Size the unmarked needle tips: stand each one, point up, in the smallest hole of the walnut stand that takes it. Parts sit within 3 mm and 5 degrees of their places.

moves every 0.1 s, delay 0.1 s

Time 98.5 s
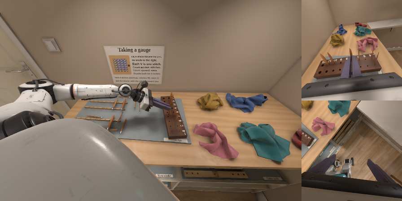C541 R587557220507599513551508414128e593505138 L527606353586550505506500400006e401557321 E542541

L500506500
L499507500
L499507500500500501500
L500505500
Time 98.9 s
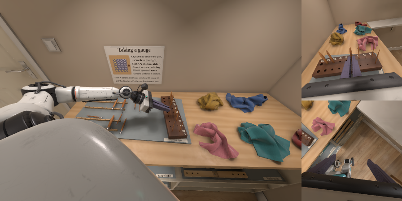C541 R587557220507599513551508414128e593505138 L527610353587550505506500400006e402559321 E542541

hold
hold
hold
L500506500
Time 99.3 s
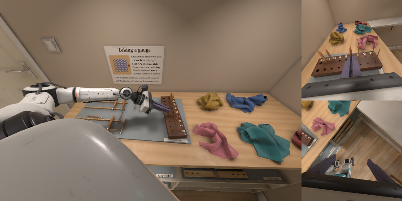C541 R587557220507599513551508414128e593505138 L527611353586551505506500400006e402560321 E542541

L500512500
L500512500
L500508500500499500511
L500504500
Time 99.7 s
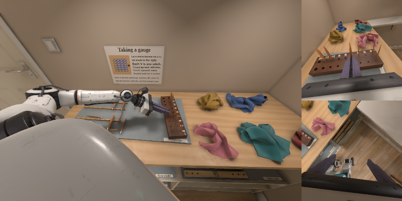C541 R587557220507599513551508414128e593505138 L527615353586550505506500400006e402562320 E542541

hold
hold
hold
hold
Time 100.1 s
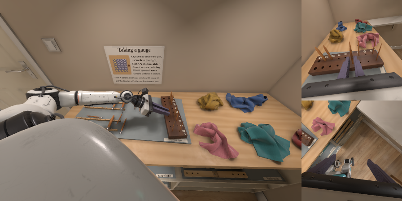C541 R587557220507599513551508414128e593505138 L527616353586551506506500400017e402563320 E542541

L495496499
L488493499
L482490500e487479495
L481489499499500500500e488474496
